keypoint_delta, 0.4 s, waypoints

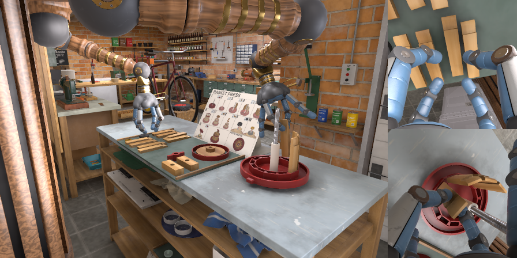R 347 261 962, 29 87 -39, -80 0 -60, 8, tips 0 -14 178, 124 0 174, 0 14 178, -119 0 176. L -230 336 1235, 7 100 -4, 94 -7 -32, 55, tips 0 37 179, 37 0 179, 0 -37 179, -38 0 179. Base. Camera 439, 0 27 96, 100 2 0

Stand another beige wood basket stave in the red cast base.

R500501500493499495506499505t500512494i505500497m500482489r500500500 L465537526492506522477494497t500500500i500500500m500500500r500500500 B500500500
